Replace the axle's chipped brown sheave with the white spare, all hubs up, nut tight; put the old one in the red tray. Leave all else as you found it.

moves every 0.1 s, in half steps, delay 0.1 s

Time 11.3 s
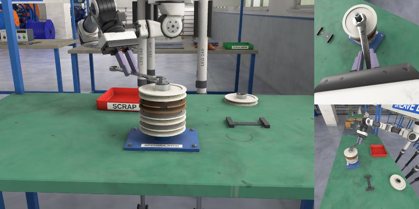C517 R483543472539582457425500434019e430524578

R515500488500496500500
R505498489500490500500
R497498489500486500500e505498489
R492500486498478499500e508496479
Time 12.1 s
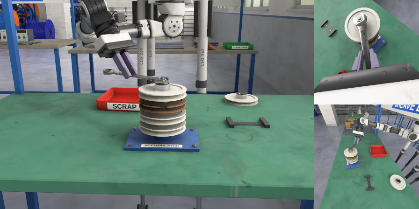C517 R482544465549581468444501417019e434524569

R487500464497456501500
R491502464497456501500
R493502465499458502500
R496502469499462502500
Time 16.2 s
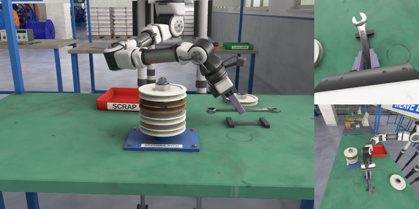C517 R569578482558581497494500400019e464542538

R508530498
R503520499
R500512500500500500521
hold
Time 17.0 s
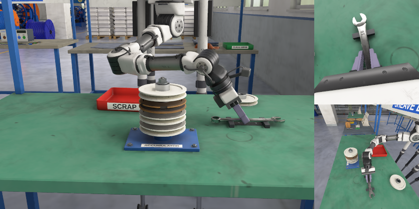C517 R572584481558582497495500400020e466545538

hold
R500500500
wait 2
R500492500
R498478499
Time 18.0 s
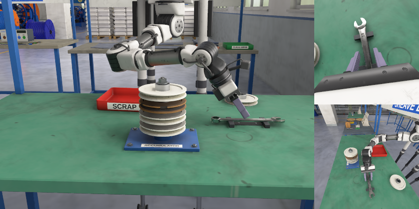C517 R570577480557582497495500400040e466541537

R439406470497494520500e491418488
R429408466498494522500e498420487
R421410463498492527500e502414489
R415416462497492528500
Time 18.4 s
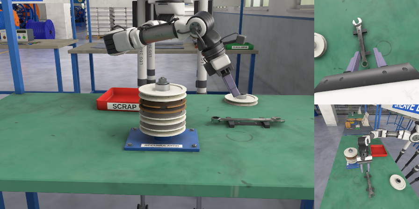C517 R558557475546589498499498400040e464525534

R410420459497490528500
R405426456498490529500
R399438454500490531500e514428499
R396448452501492529500e517436499
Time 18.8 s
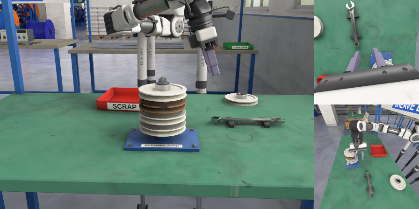C517 R539540466527596499506497400040e466508533

R391466452500492526500e514454499
R393488453500492523500e514472497
R404510457499494521500e507486500
R422526466499496516500
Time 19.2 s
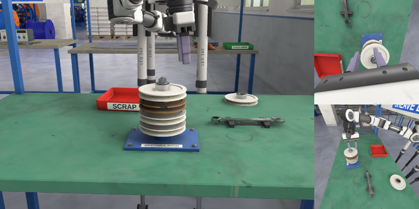C517 R516532456509600500513499401040e469498532

R446530476501496510500
R469526486500498504500
R487516494
R496506500499500502500
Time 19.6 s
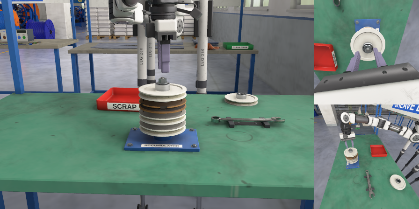C517 R504537451501600501516500401040e469499532

hold
hold
hold
hold
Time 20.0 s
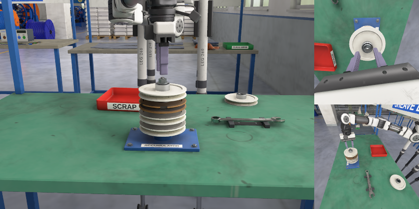C517 R504537451501600500516500401040e469499532

hold
R501506498
R501514498
R502520497
R502522497499502502500
R501518498
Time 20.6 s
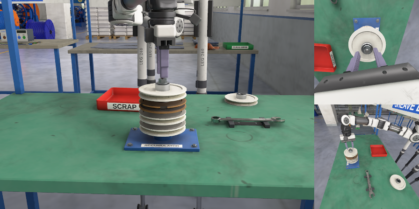C517 R504540451501600500516500401040e469501532

R500512500
R500506500
hold
hold
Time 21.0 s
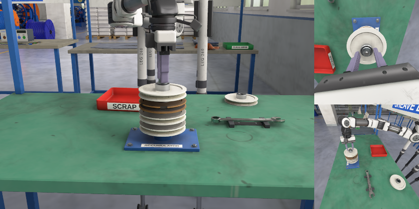C517 R504543450500600500515500401040e469502532

R500500500500500500460
hold
hold
hold
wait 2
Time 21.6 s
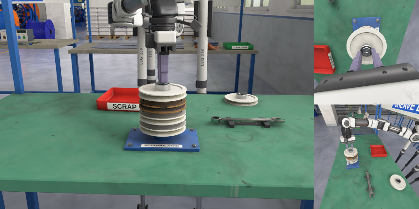C517 R504543450500600500515500401022e469502532

hold
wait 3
R500500500500468500500
R500500500500434500500e500498500
R500498500500406500500
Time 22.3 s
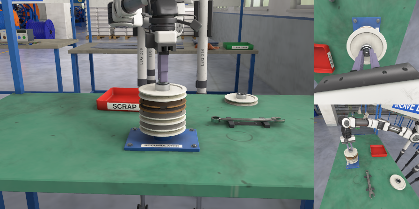C517 R504543450500600500523500403018e469502532

R501498498500388500500
R501498498500380500500e501504498
R501500498500378500500
R501498498500378500500e503498499
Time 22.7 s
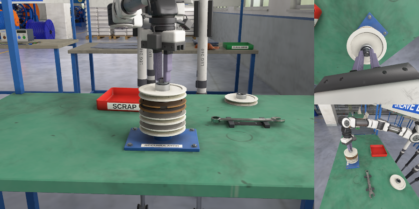C517 R504543450500600500584500446018e468503532

R501498498500378500500
R501498498500378500500e503498499
R501498498500376500500
R503498499500376500500e501502498
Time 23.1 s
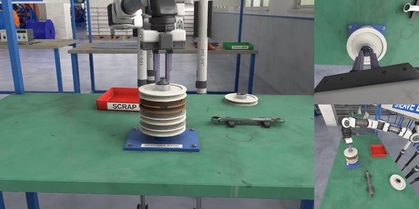C517 R504543450500600500595500532018e469503532

R503500499500378500500
R503500499500378500500e501498498
R503500499500378500500
R503500499500378500500
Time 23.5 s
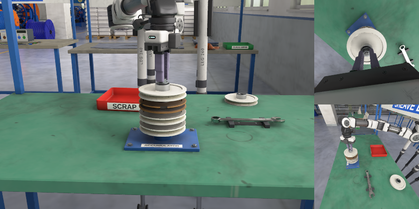C517 R504543450500600500535500594018e469504531

R503500499500376500500e503498499
R503500499501376498500
R503498499500378500500
R503498499500378500500e500502500
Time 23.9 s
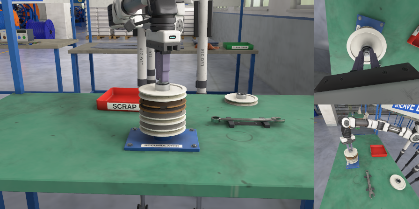C517 R504543450500600500458500591018e469504531

R502500501500380500500
R502500501500396500500e500496500
R502500501500418500513
R502500501500452500500
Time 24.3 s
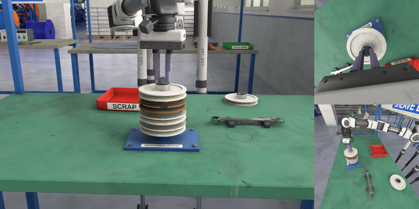C517 R504543450500600500402500519018e469504531

hold
hold
R500500500500508500500
R500500500500542500500
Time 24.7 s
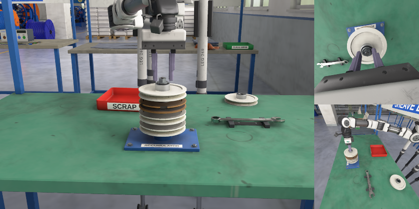C517 R504543450500600500400500497031e469504531

R500500500500582500500e500498500
R500500500500608500500
R498498499500618500500e500498500
R500500500500622500500
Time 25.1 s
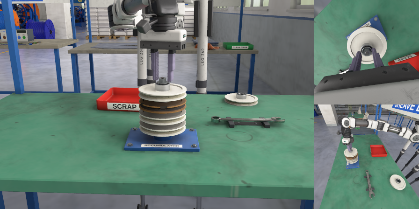C517 R504542450500600500411500547031e469504531

R500500500500622500500e500496500
R500500500500622500500
R500498500500622500500e499496502
R500500500500622500500
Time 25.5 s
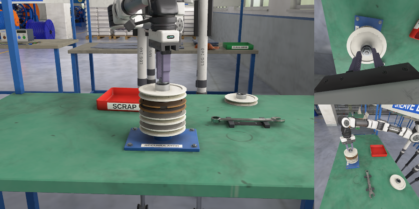C517 R504542450500600500480500598031e469504531

R500500500500622500500e499496502
R500500500500622500500
R500500500500622500500e501490503
R500500500500622500500
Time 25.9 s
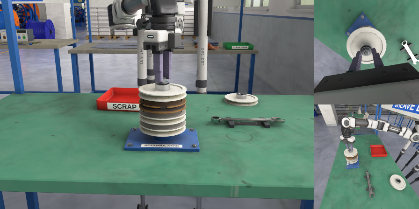C517 R504542450500600500564500577031e469504531

R500498500500622500500
R500498500500622500500e500496500
R500502500500622500500
R500500500500622500500e499496502
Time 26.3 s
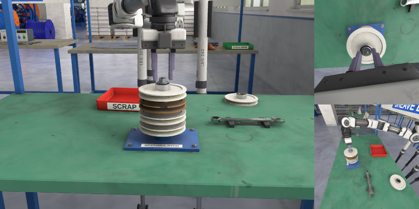C517 R504542450500600500600500498031e469503531

R500500500500622500500
R500500500500622500500e499494502
R500500500500622500500
R500498500500624500500e499496502
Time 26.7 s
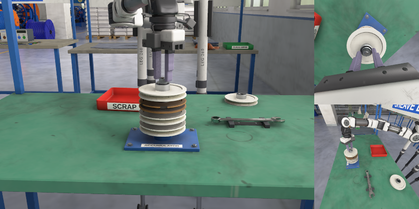C517 R504542450500600500561500421031e469502531

R500500500500622500500
R500500500500614500500e499494502
R500500500500602500469
R500498500499564502500
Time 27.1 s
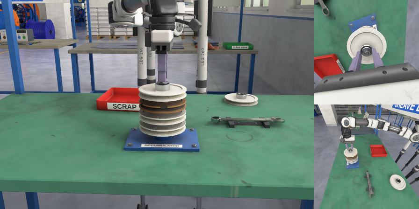C517 R504542450500600500479500402031e469501531

hold
hold
R500500500500500500500
hold
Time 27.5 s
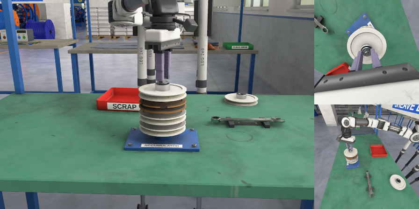C517 R504542450499600500452500412019e469501532

hold
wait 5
R501500503500458500500e499496502
R501500503500414500500
R502500501501388498500
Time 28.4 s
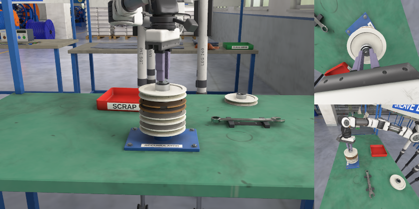C517 R504542450499600500462500407018e469501532

R502500501501380498500e500502500
R502500501500378500500
R500500500500378500500
R500500500500378500500e499506497
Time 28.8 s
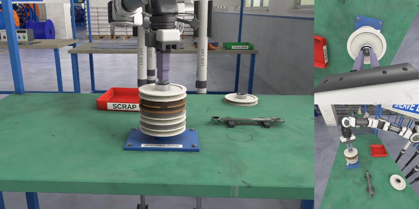C517 R504542450500600500544500410018e469501532

R500500500500378500500
R501500498500378500500e501500498
R503500499500378500500
R503500499500378500500e503498499
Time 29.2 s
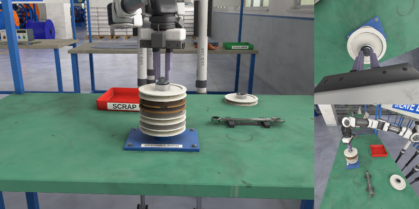C517 R504542451500600500598500478018e468503532

R503500499500378500500
R503500499500376500500
R503500499500376500500e502498497
R504500500500378500500
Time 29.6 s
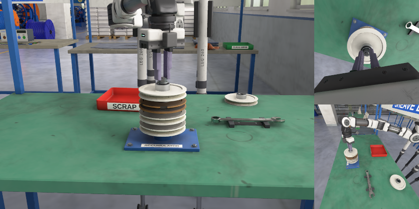C517 R504542451500600500578500562018e469504532

R504500500500378500500
R504500500500376500500e502504497
R504500500500376500500
R504500500500378500500e501500498
